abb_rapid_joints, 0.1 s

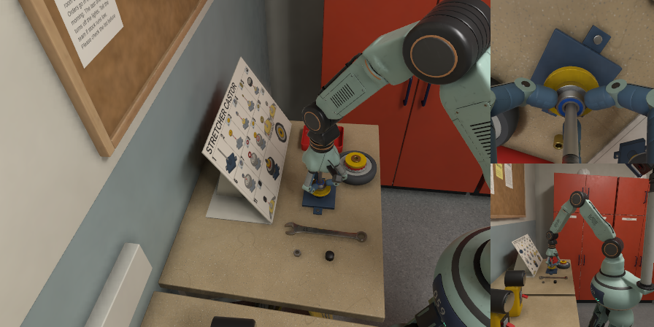R joints 52 31 111 7 35 -37, 282 -368 52, 0 -1 -100, 94 -34 0, 28, tips 0 -23 130, 18 11 130, -19 11 130. Torso joints 308. Base. Camera 499 322 886, -2 -70 -71, -98 14 -11
MoveAbsJ [51.6,30.6,111.0,7.2,34.8,-37.4], vmax, fine, tool0;
g_MoveTo 27.9;
Set_thumb [0.0,-23.3,130.1];
Set_index [18.1,10.7,130.2];
Set_middle [-18.8,10.5,130.5];
Set_torso [307.7];
Set_base [0.0,0.0,0.0];

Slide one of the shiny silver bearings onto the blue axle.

MoveAbsJ [51.9,27.0,110.4,6.6,39.0,-36.9], vmax, fine, tool0;
g_MoveTo 30.3;
Set_thumb [0.0,-23.6,131.0];
Set_index [20.4,11.6,131.2];
Set_middle [-20.7,11.5,131.4];
Set_base [-0.2,-0.1,0.0];
